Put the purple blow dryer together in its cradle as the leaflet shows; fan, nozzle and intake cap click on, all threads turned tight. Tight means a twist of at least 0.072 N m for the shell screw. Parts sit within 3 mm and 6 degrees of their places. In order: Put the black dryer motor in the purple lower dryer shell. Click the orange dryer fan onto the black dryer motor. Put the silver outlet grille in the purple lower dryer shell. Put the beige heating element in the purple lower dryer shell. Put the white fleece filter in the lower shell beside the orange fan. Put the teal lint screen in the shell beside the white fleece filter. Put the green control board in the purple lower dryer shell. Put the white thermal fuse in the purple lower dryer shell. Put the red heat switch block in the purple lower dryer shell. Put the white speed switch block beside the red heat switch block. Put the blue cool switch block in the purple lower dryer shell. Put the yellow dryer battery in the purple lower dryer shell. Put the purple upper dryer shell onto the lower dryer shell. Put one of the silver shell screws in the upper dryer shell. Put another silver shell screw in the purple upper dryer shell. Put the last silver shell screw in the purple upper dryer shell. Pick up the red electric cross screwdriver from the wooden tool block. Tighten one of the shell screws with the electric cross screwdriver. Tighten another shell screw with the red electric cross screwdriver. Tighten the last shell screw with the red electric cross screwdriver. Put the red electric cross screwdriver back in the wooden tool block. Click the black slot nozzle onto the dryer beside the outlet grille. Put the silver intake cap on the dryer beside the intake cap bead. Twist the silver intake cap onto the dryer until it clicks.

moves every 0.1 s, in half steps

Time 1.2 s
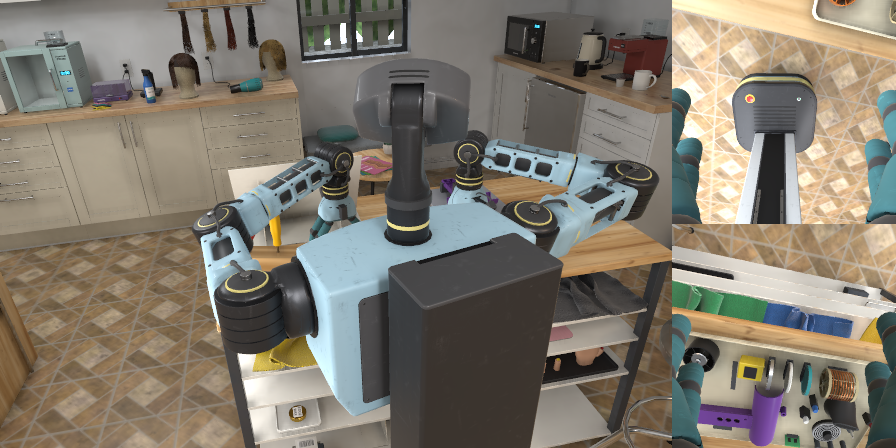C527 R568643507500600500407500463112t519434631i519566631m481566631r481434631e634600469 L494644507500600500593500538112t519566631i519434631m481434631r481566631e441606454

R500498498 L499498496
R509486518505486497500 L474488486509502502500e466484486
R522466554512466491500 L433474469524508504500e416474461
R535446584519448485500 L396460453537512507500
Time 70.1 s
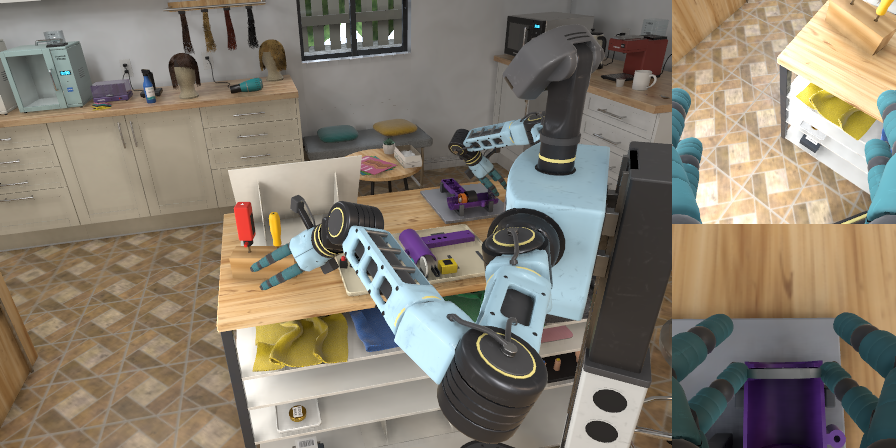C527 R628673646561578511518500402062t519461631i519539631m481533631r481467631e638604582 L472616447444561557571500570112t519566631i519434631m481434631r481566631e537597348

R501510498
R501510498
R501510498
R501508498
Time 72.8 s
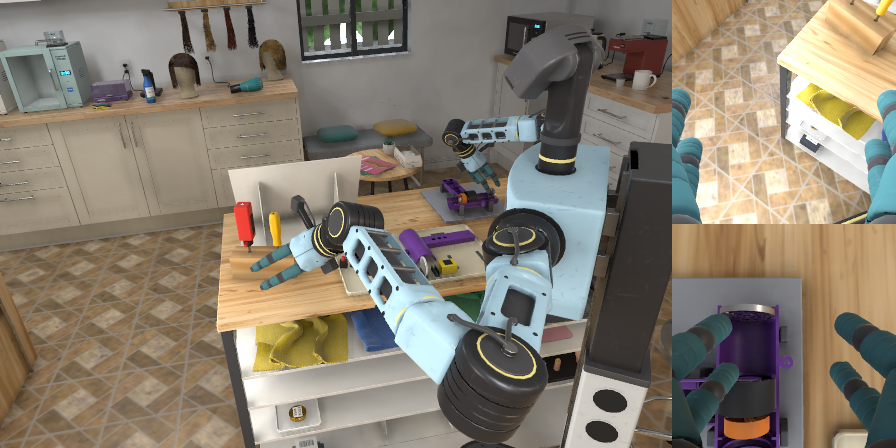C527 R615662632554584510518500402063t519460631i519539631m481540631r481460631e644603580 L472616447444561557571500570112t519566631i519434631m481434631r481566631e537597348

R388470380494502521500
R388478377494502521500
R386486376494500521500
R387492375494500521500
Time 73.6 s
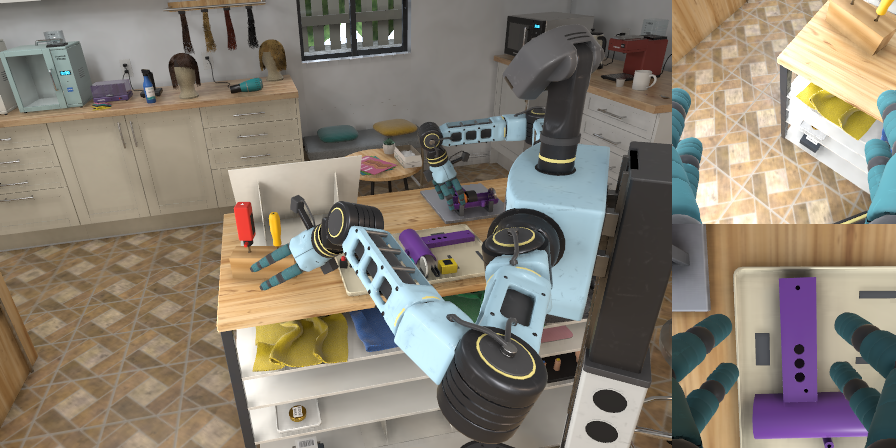C527 R577659594532594507518501402063t519460631i519539631m481540631r481460631e636602583 L472616447444561557571500570112t519566631i519434631m481434631r481566631e537597348

R387498375493500523500
R387498375493500523500
R387502375494500524500
R387508375494500524500
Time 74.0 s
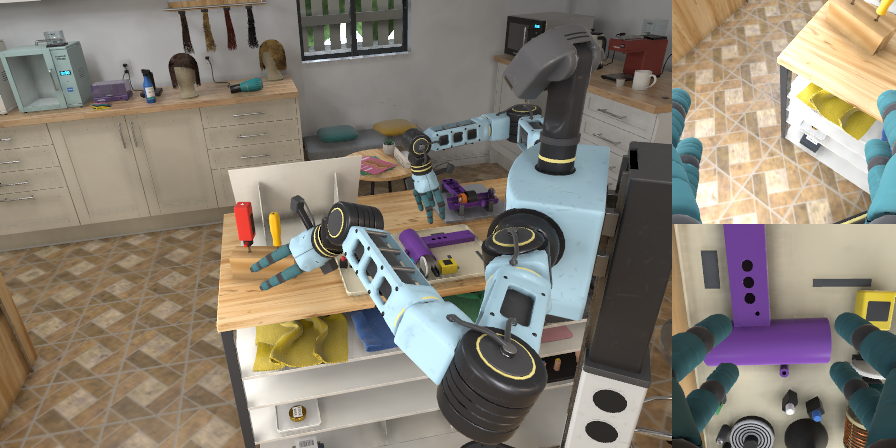C527 R558659574521598505518501402063t519460631i519539631m481540631r481460631e624599585 L472616447444561557571500570112t519566631i519434631m481434631r481566631e537597348

R387514375494500524500
R387522375493500523500e394498493
R388530376493500523500e390502486
R391536379493500523500e390506478 Le499498502
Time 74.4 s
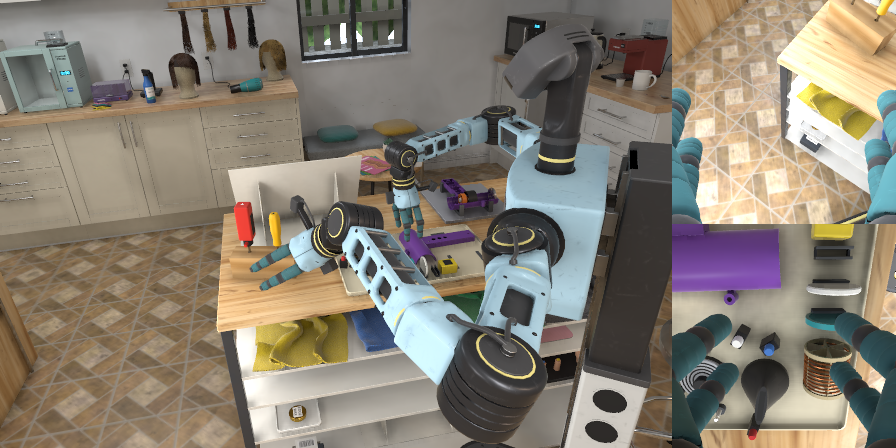C527 R539663555509600502518501402063t519460631i519539631m481540631r481460631e607599584 L472616447444561557571500570112t519566631i519434631m481434631r481566631e537597348

R398542387494500524500
R425554414
R455560448496500512500
R481548475
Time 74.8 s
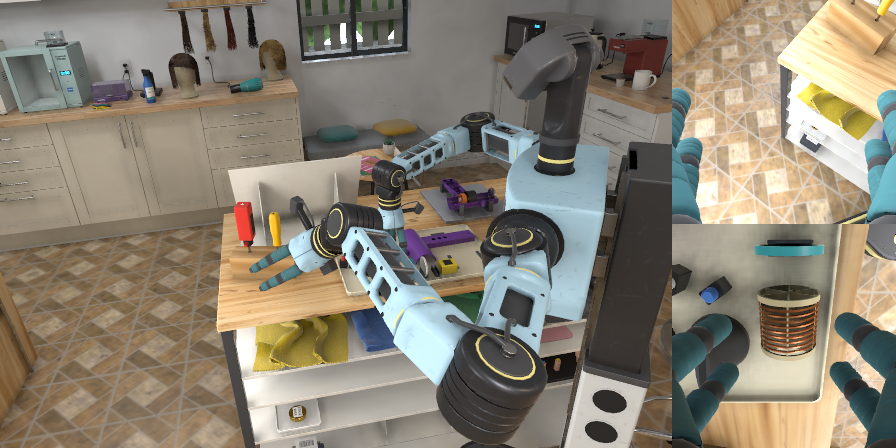C527 R527671542501600501518500402063t519460631i519539631m481540631r481460631e592602580 L472617447444561557571500570112t519566631i519434631m481434631r481566631e537597348

R494528490
hold
hold
hold
hold
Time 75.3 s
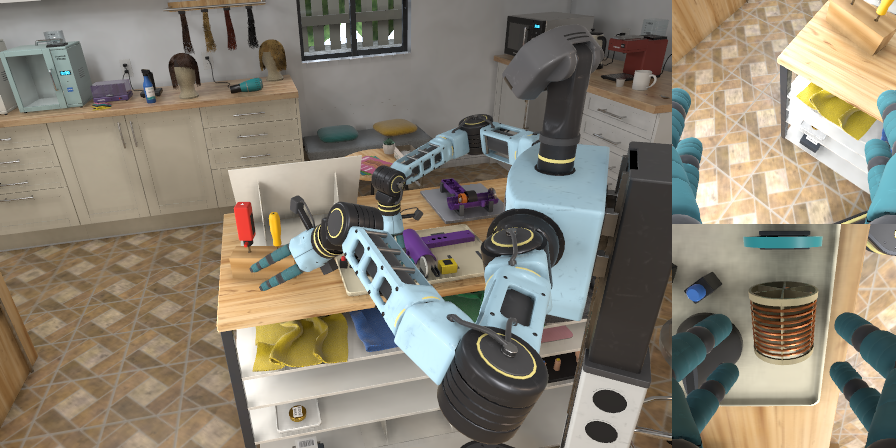C527 R527673541500600500518500402063t519460631i519539631m481540631r481460631e591604580 L472616447444561557571500570112t519566631i519434631m481434631r481566631e537597348

hold
hold
R504500502
hold
R504500502
R504500502
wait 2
R503516499
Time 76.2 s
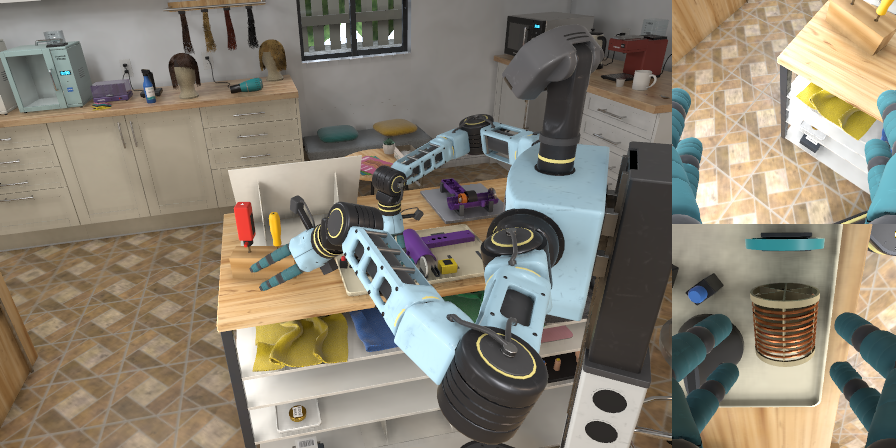C527 R527674542500600500518500402063t519460631i519539631m481540631r481460631e592604580 L472616447444561557571500570112t519566631i519434631m481434631r481566631e537597348

R503532499
R503546499
R503550499
R503544499
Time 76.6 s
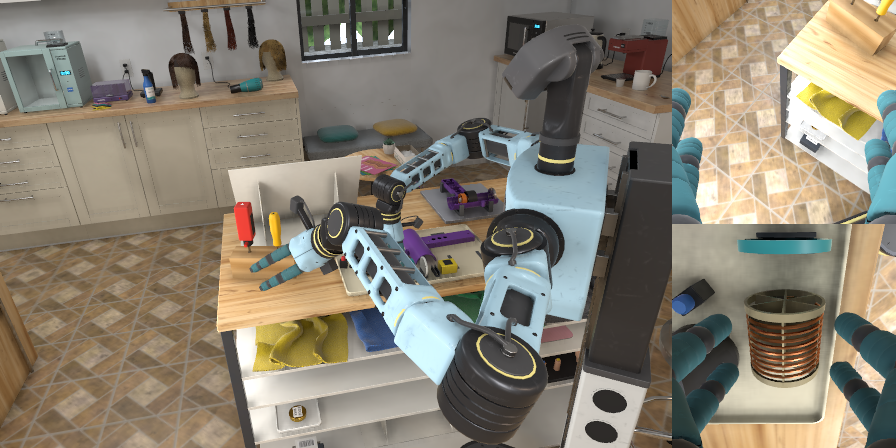C527 R527681542500600500518500402063t519460631i519539631m481540631r481460631e591606579 L472616447444561557571500570112t519566631i519434631m481434631r481566631e537597348

R503534499
hold
R503510499
hold
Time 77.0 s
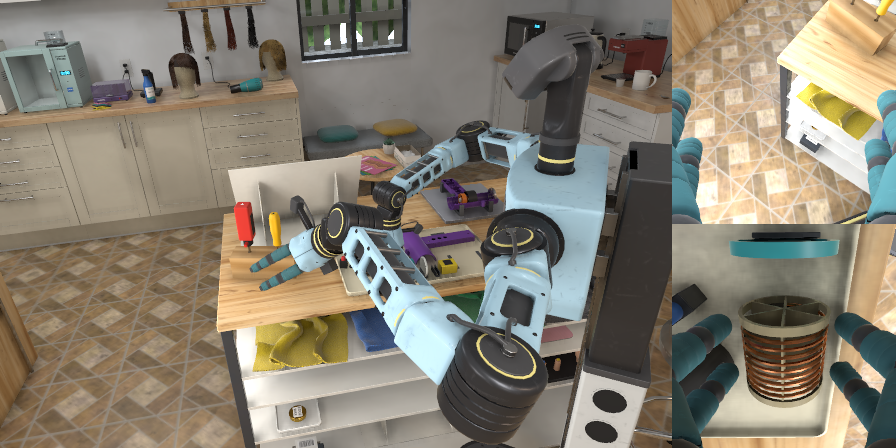C527 R527684542500600500518500402063t519460631i519539631m481540631r481460631e591608579 L472616447444561557571500570112t519566631i519434631m481434631r481566631e537597348

hold
hold
Rt500509500i500492500m500492500r500507500
Rm500491500r500509500
hold
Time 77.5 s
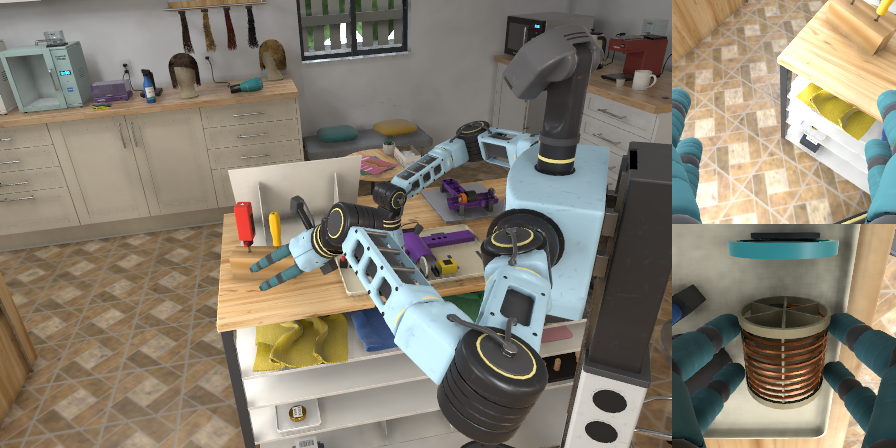C527 R527684542500600500518500402052t519466631i519535632m481535631r481465631e591608579 L472616447444561557571500570112t519566631i519434631m481434631r481566631e537597348

Rt500504500i500495499
Rt500506500i500492499m500493499r500506500
Rt500508500i500488498m500490499r500508500
Rt500510499i500486497m500487498r500511500
Rt500511498i500484497m500485497r500513499
Rt500512497i500483497m500484497r500514498
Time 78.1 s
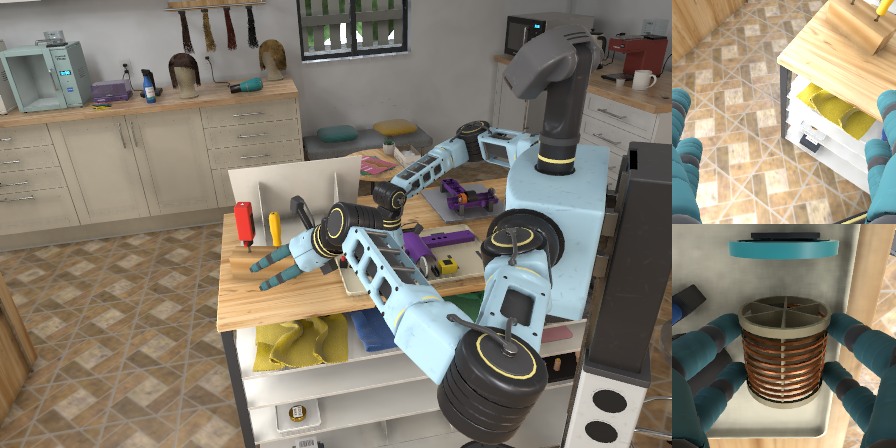C527 R527684542500600500518500402050t519467632i519534631m481534631r481467632e591608579 L472616447444561557571500570112t519566631i519434631m481434631r481566631e537597348

hold
hold
R502492501
R502486501
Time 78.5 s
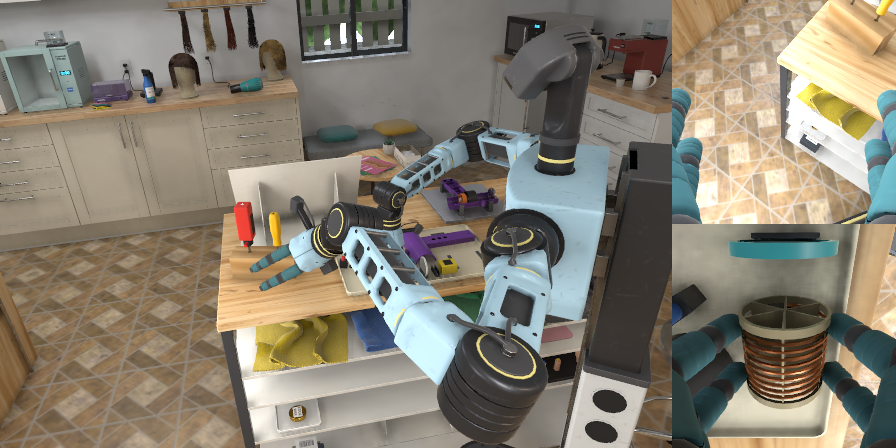C527 R527684542500600500518500402050t519468631i519534631m481533631r481467632e591608579 L472616447444561557571500570112t519566631i519434631m481434631r481566631e537597348

R502474501
R503464499
R503454499
R502452501
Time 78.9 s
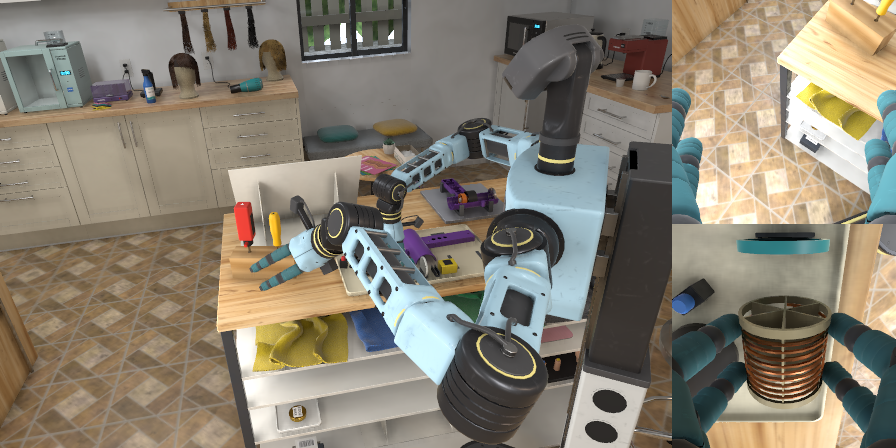C527 R527678542500600500518500402050t519468631i519534631m481533631r481467632e591606580 L472616447444561557571500570112t519566631i519434631m481434631r481566631e537597348

R502464501
R502480501
hold
hold
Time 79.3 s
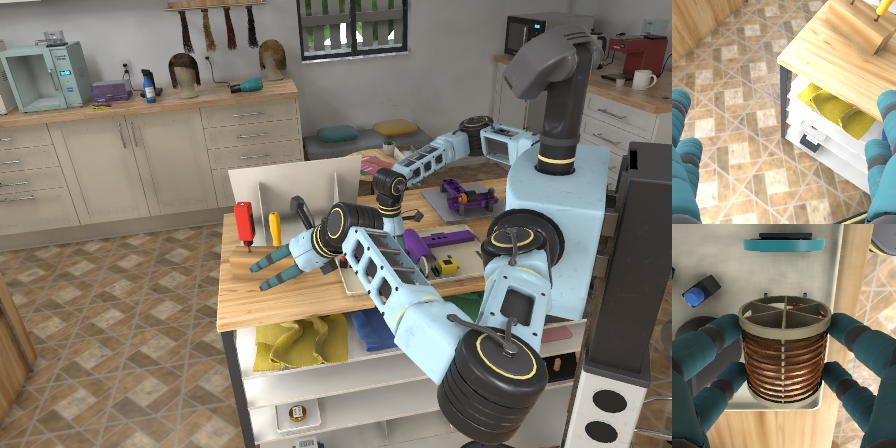C527 R527675542500600500518500402050t519468631i519534631m481533631r481467632e592605580 L472616447444561557571500570112t519566631i519434631m481434631r481566631e537597348

hold
R527464527
R552428556e575466525 Le497502501
R573400580e608456531
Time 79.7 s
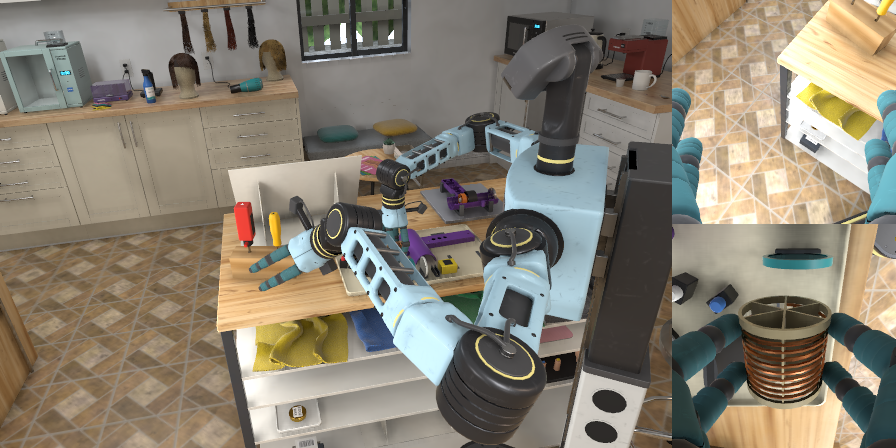C527 R531668547499600500518500402050t519468631i519534631m481533631r481467632e596603582 L472617447444561557571500570112t519566631i519434631m481434631r481566631e537597348

R583394592
R589398597500500500500
R592408601
R597426608
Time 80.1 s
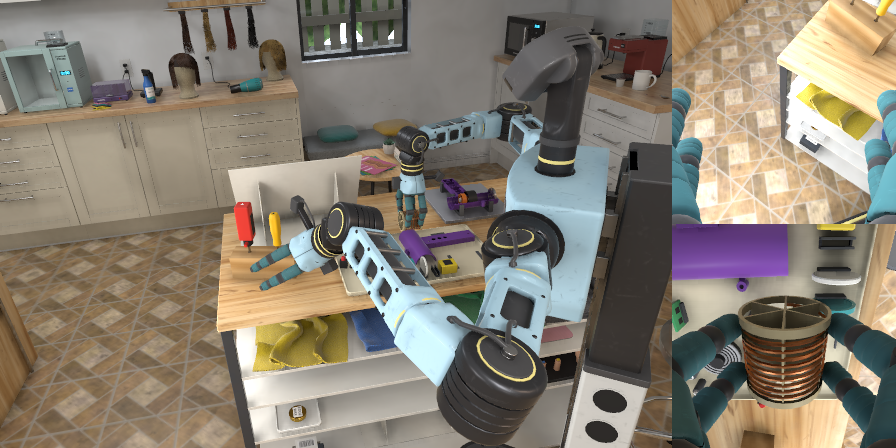C527 R545652562498600500518500402050t519468631i519534631m481533631r481467632e616598585 L472616447444561557571500570112t519566631i519434631m481434631r481566631e537598348

R604446614
R610466619
R612482623
R612492623501498498500
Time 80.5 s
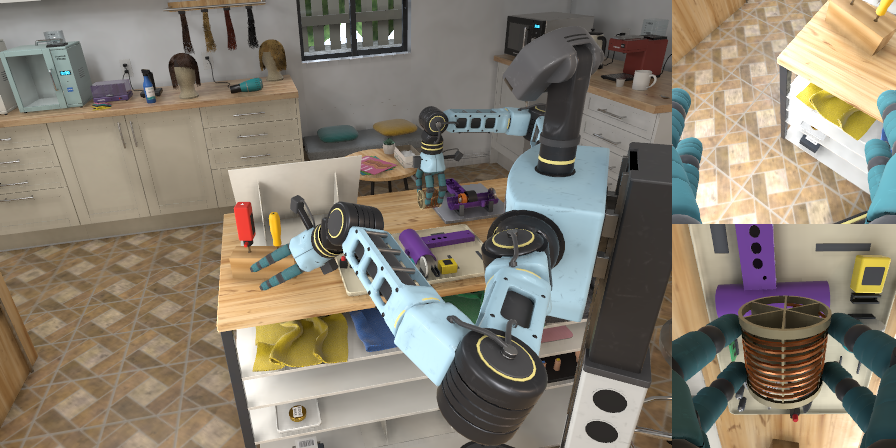C527 R562647581498600499518500402050t519468631i519534631m481533631r481467632e636600583 L472616447444561557571500570112t519566631i519434631m481434631r481566631e537598348

R612498623
R614500624
R614500624
R614500624
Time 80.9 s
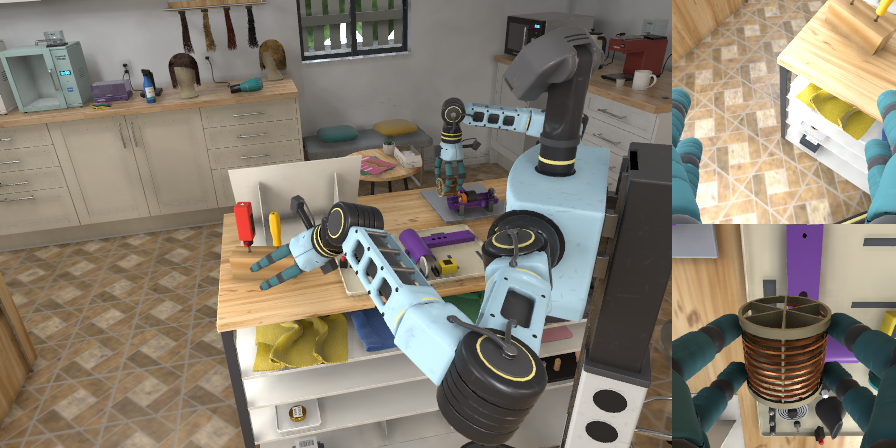C527 R579647601498600499519499402050t519468631i519534631m481533631r481467632e650602577 L472616447444561557571500570112t519566631i519434631m481434631r481566631e537598348

R613500625
R613504625503500499500
R612508623e518508487 Le498500499
R608516618
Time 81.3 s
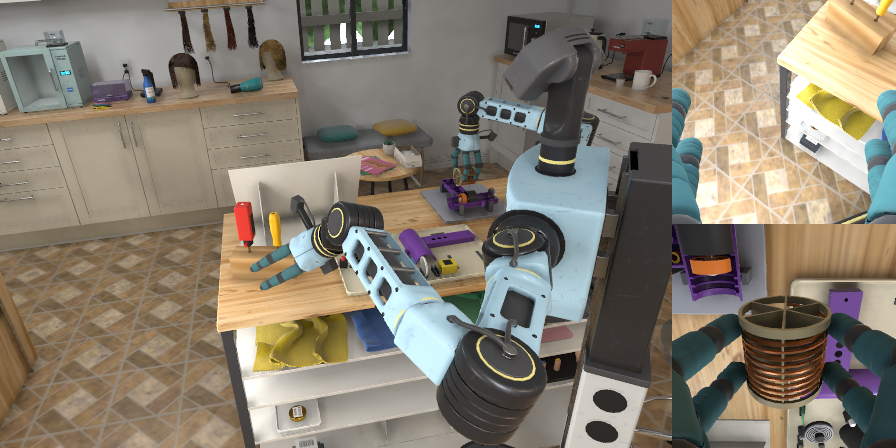C527 R597648621498600499519499402050t519468631i519534631m481533631r481467632e656603574 L472616447444561557571500570112t519566631i519434631m481434631r481566631e537598348

R603524611503500499500
R589526595
R576526579
R564526569
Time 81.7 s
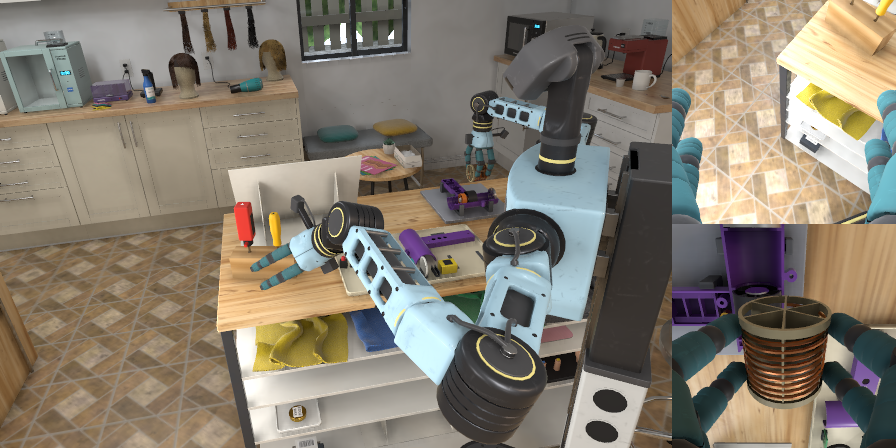C527 R610652637498600499519499402050t519468631i519534631m481533631r481467632e655603574 L472616447444561557571500570112t519566631i519434631m481434631r481566631e537598348

R557532560
R545546548503500499500
R533562533
R520574517
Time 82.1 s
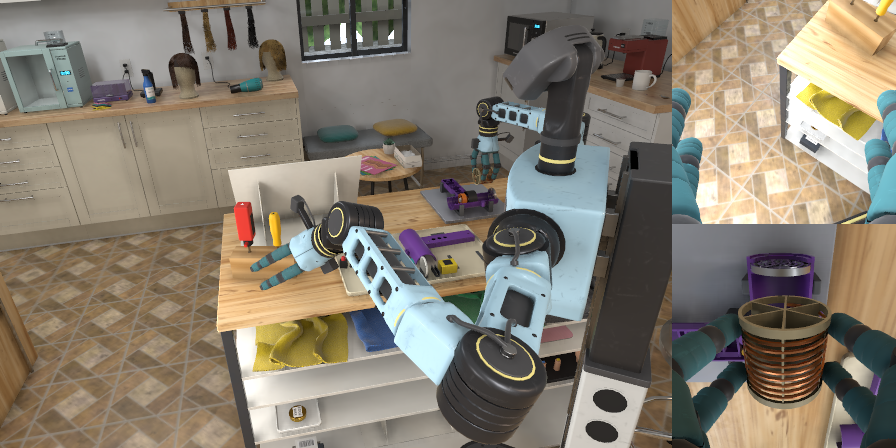C527 R617660644498600499519499402050t519468631i519534631m481533631r481467632e652603576 L472616447444561557571500570112t519566631i519434631m481434631r481566631e537598348

R512578508
R506572501
R504560500
R501540498
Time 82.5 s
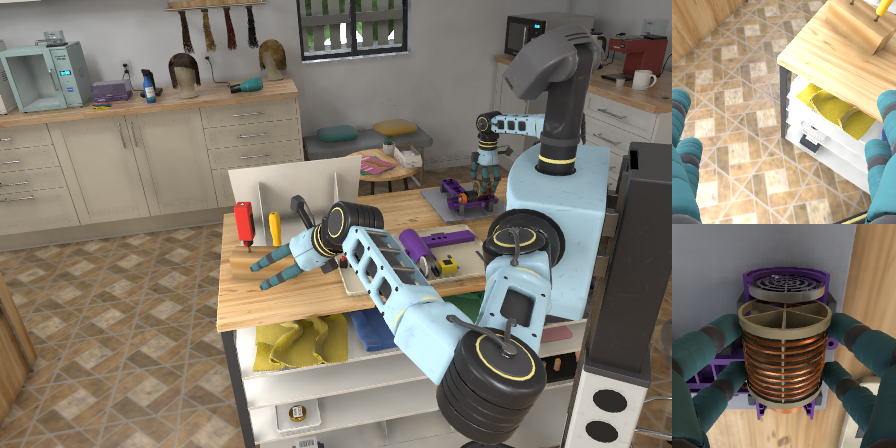C527 R618672645498600499519500402050t519468631i519534631m481533631r481467632e651603577 L472616447444561557571500570112t519566631i519434631m481434631r481566631e536598348

hold
hold
hold
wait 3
R502496496
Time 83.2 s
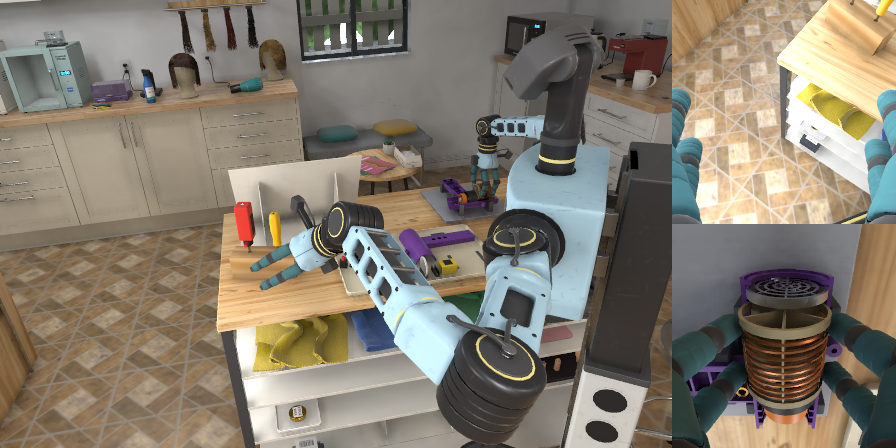C527 R618673645498600500519500402050t519468631i519534631m481533631r481467632e650603577 L472616447444561557571500570112t519566631i519434631m481434631r481566631e536598349

R500496496
hold
hold
hold
R500502496
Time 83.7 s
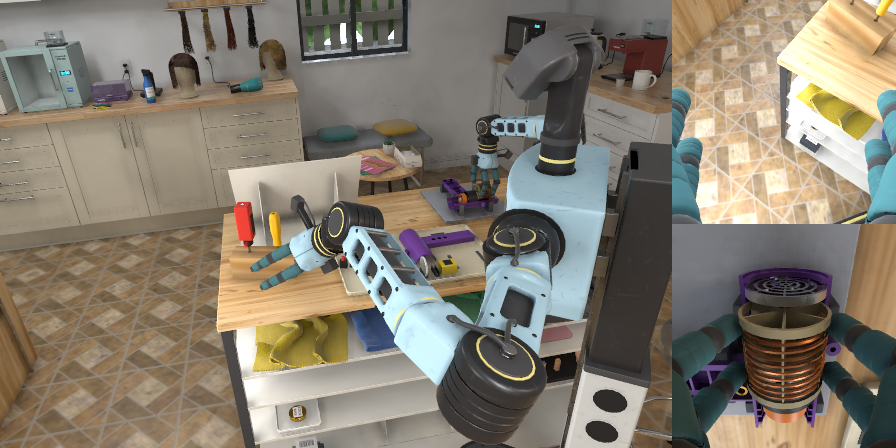C527 R617673645498600500519500402050t519468631i519534631m481533631r481467632e651603577 L472616447444561557571500570112t519566631i519434631m481434631r481566631e536598349

R500506496
R500508496
R502508496
R501506498
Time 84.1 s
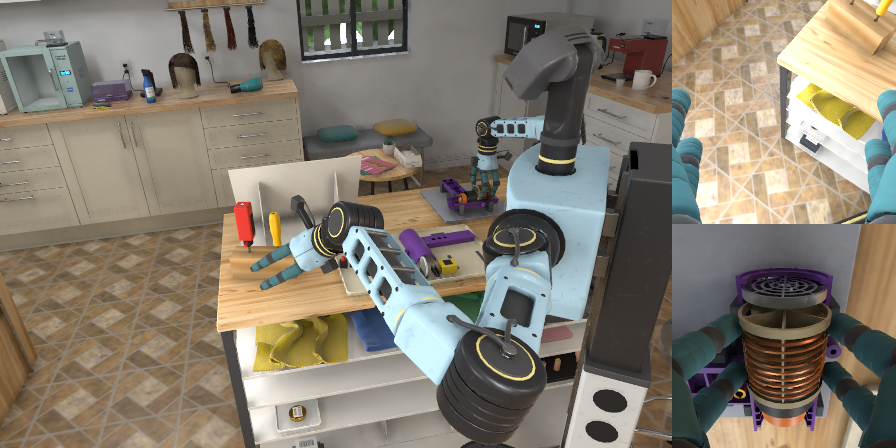C527 R617675644498600500519500402050t519468631i519534631m481533631r481467632e650603577 L472616447444561557571500570112t519566631i519434631m481434631r481566631e536598349

R501506498
hold
hold
hold
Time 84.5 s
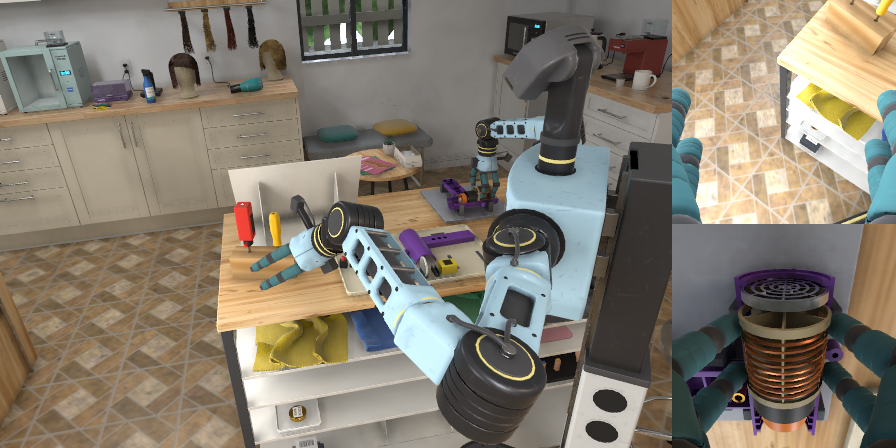C527 R617676644498600500519500402050t519468631i519534631m481533631r481467632e650603577 L472616447444561557571500570112t519566631i519434631m481434631r481566631e536598349

hold
R502500496
R502504496
R501506498
R501508498
R501508498
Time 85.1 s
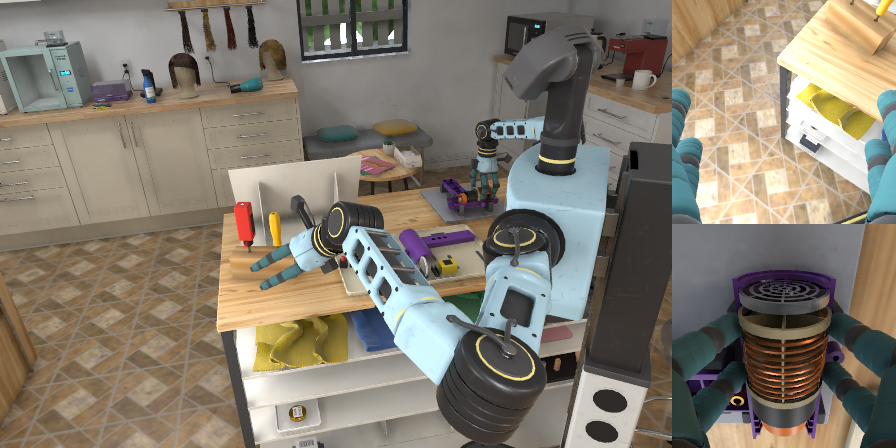C527 R617677644498600500519500402050t519468631i519534631m481533631r481467632e650603577 L472616447444561557571500570112t519566631i519434631m481434631r481566631e536598349

R502508496
R502506496
hold
Rt500502500i500497500m500497500r500503499
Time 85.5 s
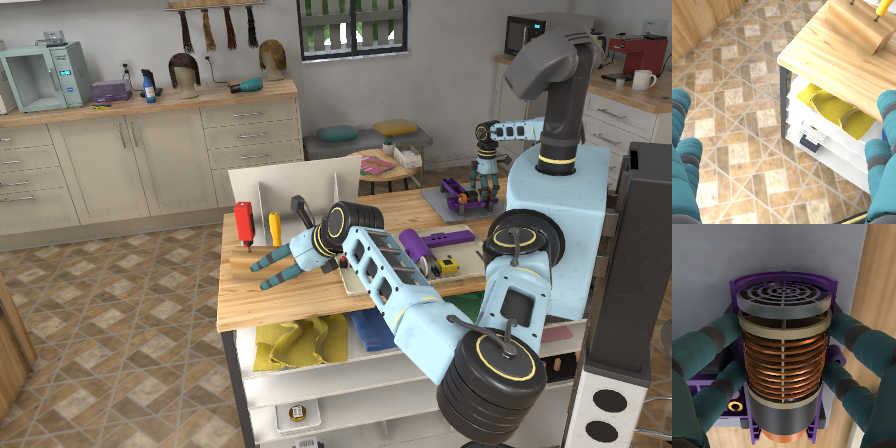C527 R617678644498600500519500402050t519468631i519534631m481533631r481467632e650604577 L472616447444561557571500570112t519566631i519434631m481434631r481566631e537598348

Ri500494500m500495500r500504498
Rt500504500i500492499m500493499r500506497
Rt500506500i500488499m500490499r500508498
Rt500495500i500498500m500501500r500498499
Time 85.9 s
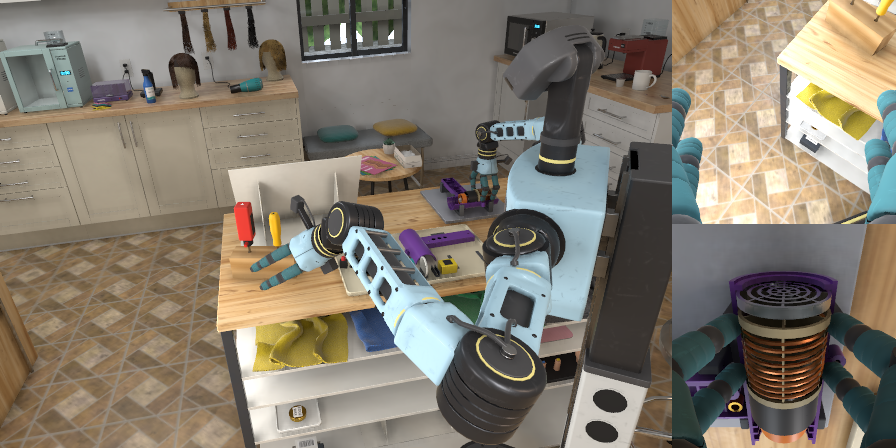C527 R617678644498600500519500402051t519467631i519534631m481534631r481466630e650604577 L472616447444561557571500570112t519566631i519434631m481434631r481566631e536598349

Rt500489500i500502500m500506500r500493500
Rt500483499i500506500m500512500r500488500
Rt500490499i500511500m500516499
Rt500500499i500506500m500517499r500498501
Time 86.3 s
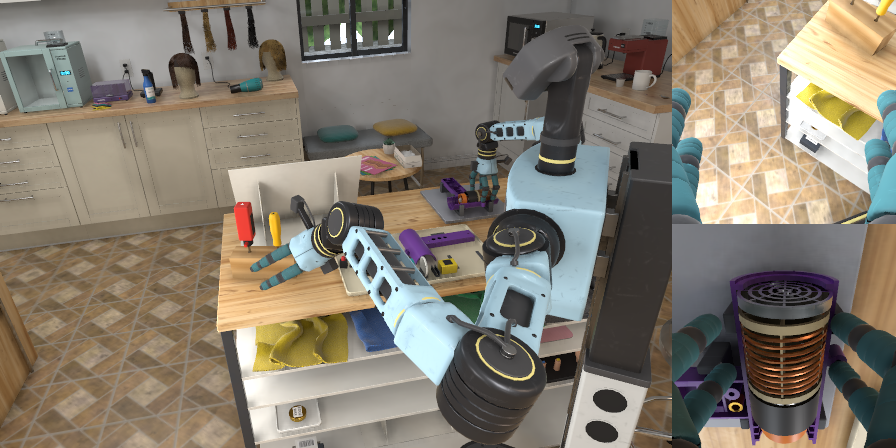C527 R617678644498600500519500402070t519452631i519539632m481542631r481457630e650604577 L472616447444561557571500570112t519566631i519434631m481434631r481566631e536598349

Rt500506500i500501499m500512498r500503500
Rt500506501i500498500m500498500
Rt500504501i500498500m500490501r500503500
Rm500489501
